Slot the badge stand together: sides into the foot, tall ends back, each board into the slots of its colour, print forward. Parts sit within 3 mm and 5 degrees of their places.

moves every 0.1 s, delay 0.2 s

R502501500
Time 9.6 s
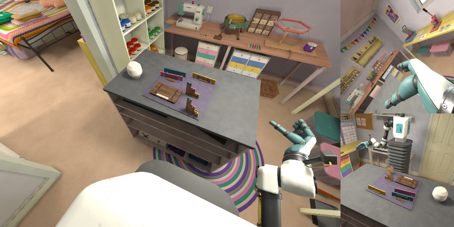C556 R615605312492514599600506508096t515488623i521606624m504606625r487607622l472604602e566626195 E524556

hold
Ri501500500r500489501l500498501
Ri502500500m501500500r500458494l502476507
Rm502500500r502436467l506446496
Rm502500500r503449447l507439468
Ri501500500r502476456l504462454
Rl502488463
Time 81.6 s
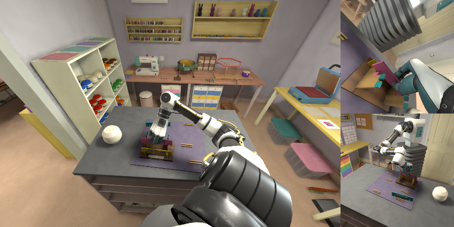C541 R484636352466594497489492401001t515536624i523552626m505553626r490543556l478542551e559600330 E451541

R501504504499498505500
R500504502501499503500
R499503500506499501500
R499503498510500499500t503523491
R499503497510500498500
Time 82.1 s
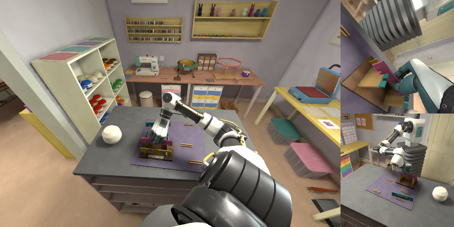C541 R484637352460592496492493401001t515536624i523552626m505553625r490543556l478542551e560599330 E451541

R499503498507500499500
R499503501500500500500
R499503504493500501500
R499503505490500502500
R500503505490500501500
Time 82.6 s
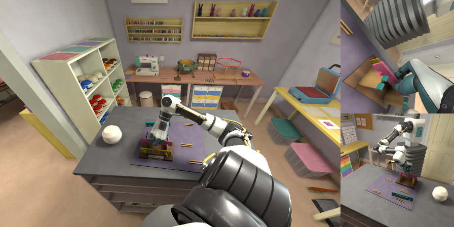C541 R484637352461592505492503400001t515536624i523552626m505552625r490543556l478542551e564597330 E451541

R500503504493500501500
hold
hold
R499503503
R498504503
R497504503
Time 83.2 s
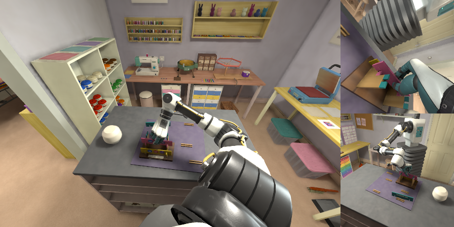C541 R484637352460591495492491401001t514536624i523552626m505552625r490543556l478542551e560599330 E451541

R496504503
R495504503
R495504503
hold
R499503502
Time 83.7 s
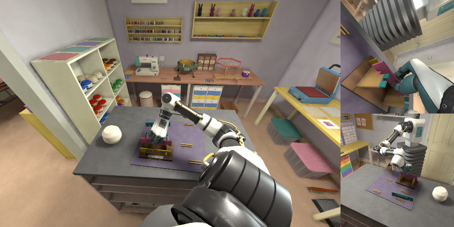C541 R483638353460591495492491401001t514536624i523552626m505552625r490543556l478542551e558601330 E451541

Rt502524491m501491495
hold
hold
R497500503498499497500
R496498503498499494500
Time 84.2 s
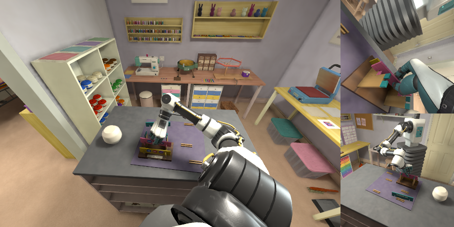C541 R482638352460591495492491401001t514536624i523552626m507552625r490543556l478542551e558602330 E451541

hold
R499502502
R500505502
R500506502
hold
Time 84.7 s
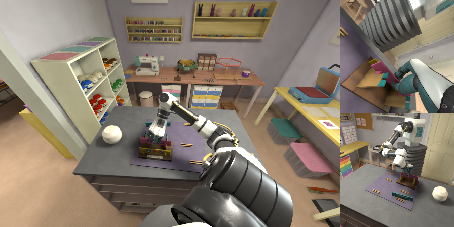C541 R482638353465593493493490401001t515536624i523552626m507553625r490543556l478542551e554604330 E451541

hold
hold
R499500502501500502500
R499496502501500505500
R500494502
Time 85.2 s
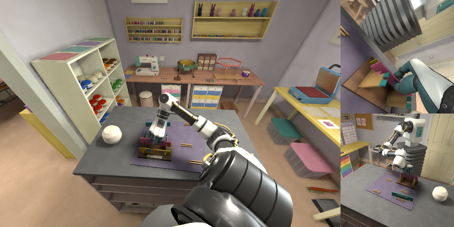C541 R482638353464593493493490401001t515536624i523552626m507553625r490543556l478542551e554604330 E451541

R500495502
R500497502
hold
hold
hold
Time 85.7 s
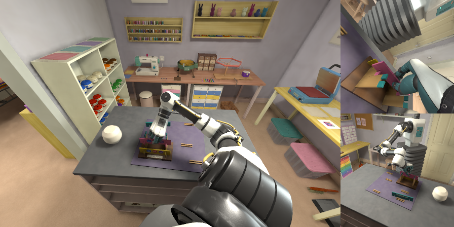C541 R482636352460592494493491401001t515537624i523552626m507553626r490543556l478542551e557601330 E451541

R499501502499499502500
R499502502499499503500
R499504502
R499505502499500502500
R499504504496500502500
R500503505494500501500
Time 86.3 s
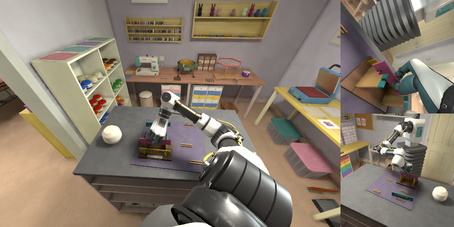C541 R482636352458591493494490401001t515537624i523552626m507553626r490543556l478542551e557601330 E451541

R499504504498500500500t503523490i497488495m498489494
R499504501504500499500
R500504500505500499500
R500503501
hold
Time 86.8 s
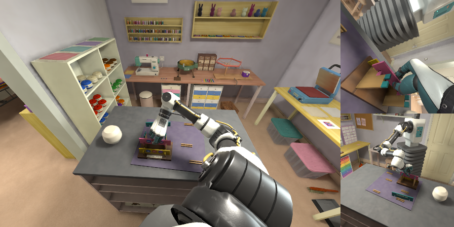C541 R482637353457590491494487401001t514537624i523553626m507553626r490543556l478542551e557602330 E451541

hold
R499503502
R498503503500499500500
R497503503
R496503503
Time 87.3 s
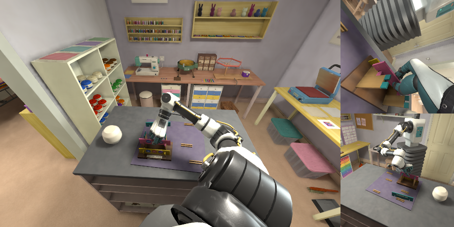C541 R481637353457590493495489401001t514537624i522553626m507553626r490543556l478542551e557602330 E451541

R495503503
R495503503
R496504502
hold
hold
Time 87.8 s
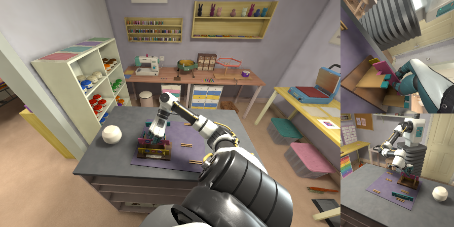C541 R480638353457590492495489401001t514537624i522553626m507553626r490543556l478542551e554604330 E451541

R498504502500500499500
R497504503500500498500
R496504503
R495504503
R495504503
R495504503
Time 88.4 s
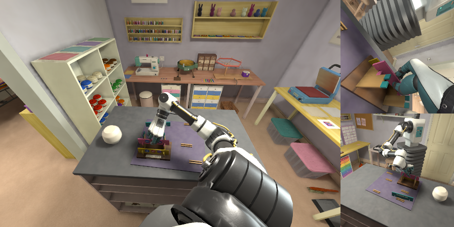C541 R479638353459591492495490401001t514537624i522553626m507553626r490543556l478542551e552605330 E451541

hold
R498505502t504522491m498488493
hold
hold
R498505502
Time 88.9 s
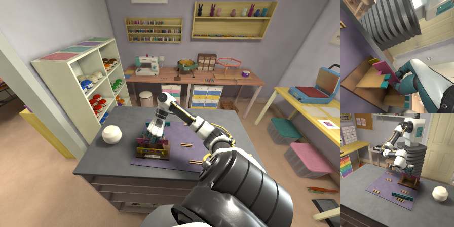C541 R478638353459591493495490401001t514537624i522553626m506553626r490543556l478542551e551606330 E451541

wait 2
R500505502
R501505502
R502505502
R503505502
R503505502
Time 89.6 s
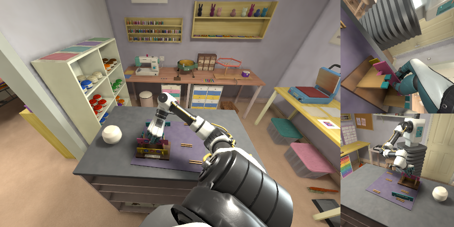C541 R478638353459591493495490401001t514537624i522553626m504553625r490543556l478542551e551606330 E451541

hold
hold
R500502502
R498500503
R496499503
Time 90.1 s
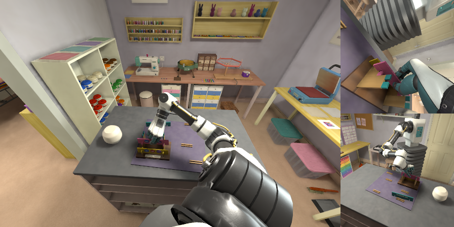C541 R479638353459591493495490401001t513537624i522553626m504553625r490543556l478542551e553605330 E451541

R496499502
R496500502
R497501502
R498501502t503522491m501489494
hold
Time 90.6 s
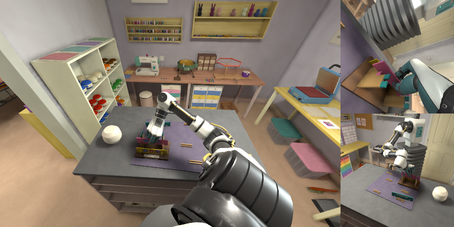C541 R478637353459591492495490401001t514537624i522553626m504553625r490543556l478542551e551606330 E451541

hold
R500498503500500501500
R500496503500500502500
R499497503500500504500
R499499502501500505500
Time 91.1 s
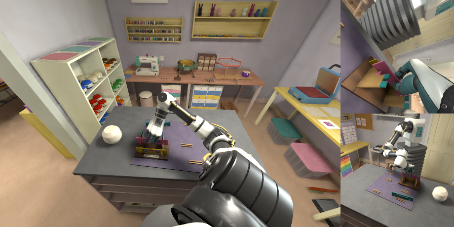C541 R477637353458591493495490401001t514537624i522553626m506553625r490543556l478542551e551606330 E451541

hold
R500500502500500501500
hold
R499500503
hold
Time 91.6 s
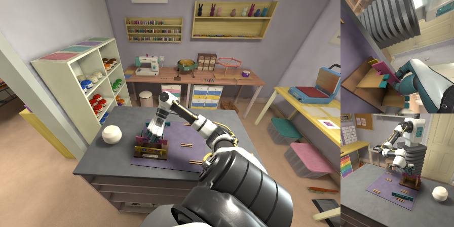C541 R477636353454589493496490401001t514537624i522553626m506553625r490543556l478542551e553604330 E451541

R498501503500500498500
R496502503499500496500
R494503503499501495500
R494504503499501494500
R496504503
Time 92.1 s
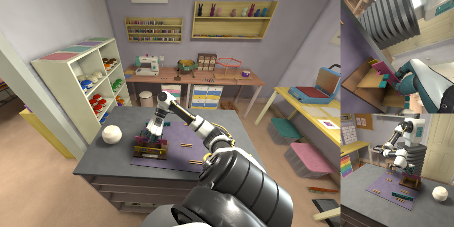C541 R476636354457590492495489401001t514537624i522553626m506553625r490543556l478542551e550605330 E451541

hold
hold
hold
R500503502
R500505502
R500506502
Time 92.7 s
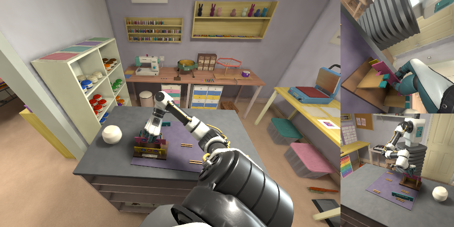C541 R475637354461592492494489401001t514537624i522553626m506553625r490543556l478542551e546608330 E451541

R500506502
R503504502499500499500
R506503502
R509502501
R512502500
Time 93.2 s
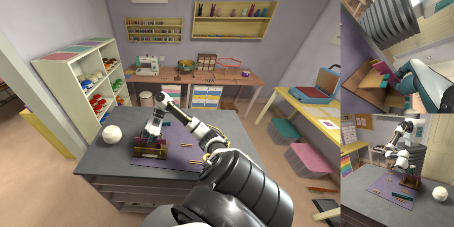C541 R476637354461592492494489401001t514537624i522553626m506553625r490543556l478542551e546608330 E451541

R513502501
R511502501
R506502501
hold
hold
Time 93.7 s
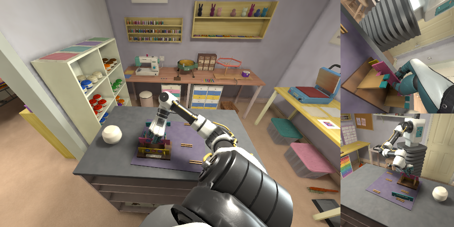C541 R481637353462592492494489401001t514537624i522553626m506553625r490543556l478542551e553604330 E451541

hold
R499501503t501511497i499494498m500494497
Rt499500500i500499500m500499500
R499501503t500498500i500502500m500502500
R500501503t500496500i500506501m500504500
R505501503t500493499i500510499m500509499r500499502l500499501
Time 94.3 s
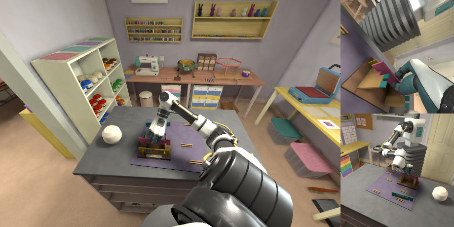C541 R481637353462592492494489401003t514535624i523554626m506554626r490543556l478542551e553604330 E451541

R510501502t501494500i500509499r500500504l501498505
R514501500t501499500i501505499m500505500r500499505l500499504
R516501500i501501499r501497505l501498504
R513500501i501499500r500497504l501499504
R509500501r500498503l501499504
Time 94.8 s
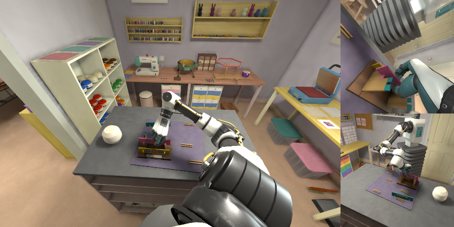C541 R486637353462592492494489401018t514530624i523563626m506563625r490542560l478540555e558601330 E451541

R506501502r500500502l500501503
R504502502r500500502l500500502
R502501502
Rr500500502
Rt502500501
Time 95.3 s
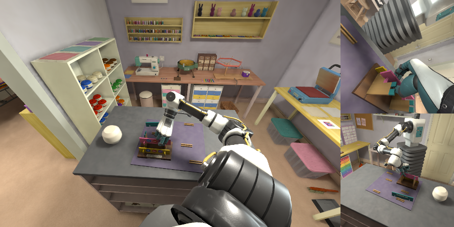C541 R490637353462592492494489401016t514531624i524562626m506563625r490540565l478539559e564595331 E451541

hold
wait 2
Rt501507500i500494500m500495500
hold
Rt500507499i500494500m500495500
Rt500507499i500494500m500495500
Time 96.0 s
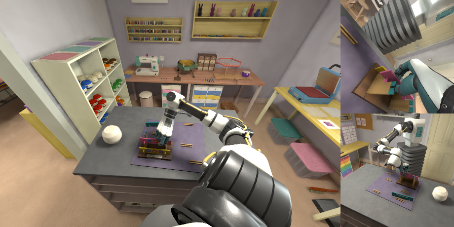C541 R490637353462592492494489401012t515533625i524560626m506561625r490540566l479539560e565595331 E451541

Rt500503500i500494500m500495500
Rt500501500i500499500m500495500
Rt501509497i499494498m500497498r500501499
Rt503524490i497489495m499492495r500500498l501501498
Rt505535482i496482492m499486491r500500497
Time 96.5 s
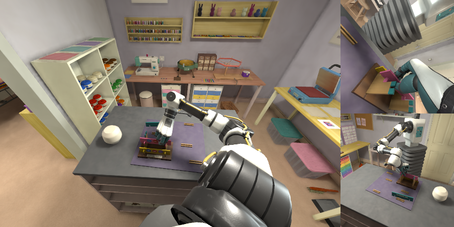C541 R490637353462592492494489401004t514536625i524555627m506555626r490540566l479539560e564595331 E451541

Rt505537481i495481491m499484491r500500497l501500497
Rt505535481m498484491r500500497l500500497
Rr500500497
R499501503500500501500t505532484i494483492m502486492r500500497l500500498
R499502503500500502500t506533483i495482491m502485491r500500497l501501498
